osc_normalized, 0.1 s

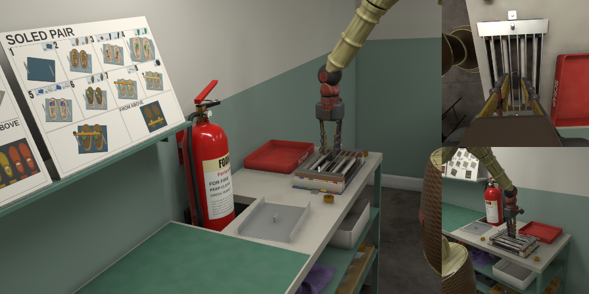R 469 -257 97, 0 0 -100, 95 -31 0, 28. Base. Camera 463 1263 645, 25 -91 -32, -97 -23 -9

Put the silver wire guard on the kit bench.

[-0.001, 0.003, -0.024, 0.000, 0.000, 0.000, 0.57, 0.000, 0.000, 0.000]
